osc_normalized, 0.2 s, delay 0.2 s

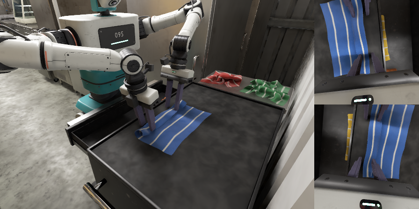R 437 -157 976, 3 21 -98, 100 -1 3, 39. L 437 9 977, 3 -21 -98, -100 0 -3, 36. Base. Camera 780 -538 1382, -52 67 -53, 79 61 0

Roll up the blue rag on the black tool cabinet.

[0.004, -0.002, 0.006, 0.000, 0.000, 0.000, 0.43, 0.000, 0.000, 0.000, 0.000, 0.000, 0.000, 0.43, 0.000, 0.000, 0.000]
